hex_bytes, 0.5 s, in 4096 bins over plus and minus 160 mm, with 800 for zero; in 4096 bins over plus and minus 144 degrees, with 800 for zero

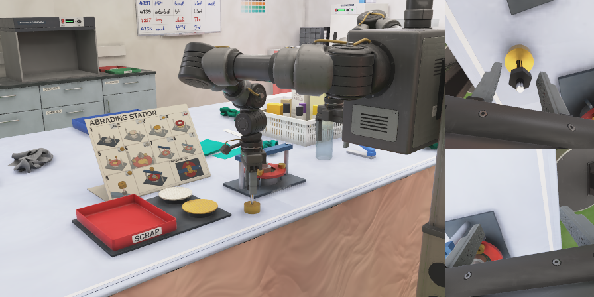R 375 426 1566, 0 100 0, 62 0 -79, 110. L 79 515 1360, 0 100 0, -14 0 99, 52. Base. Camera 596, 0 28 96, 100 2 0

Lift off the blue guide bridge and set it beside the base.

62E6207DC8037FF8005D180C80156F80180177487C800800800
